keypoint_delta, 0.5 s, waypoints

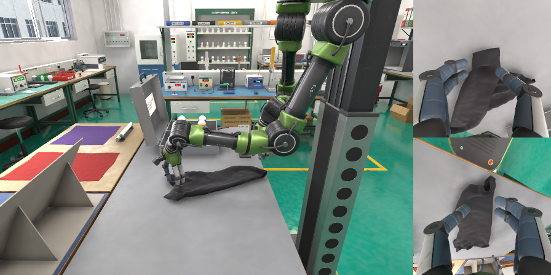R 239 524 1046, -10 97 -22, 46 -15 -88, 44, tips 0 -31 146, 12 30 147, -12 30 147. L -136 543 850, 0 100 -1, -64 0 77, 49, tips 0 33 145, 12 -33 146, -12 -33 147. Base. Camera 634, 0 39 92, 100 1 0

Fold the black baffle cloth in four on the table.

R471506511489499485420470469t500500500i500501500m500500500 L492505514541499512457499492t500497500i500504500m500504500 B500500500
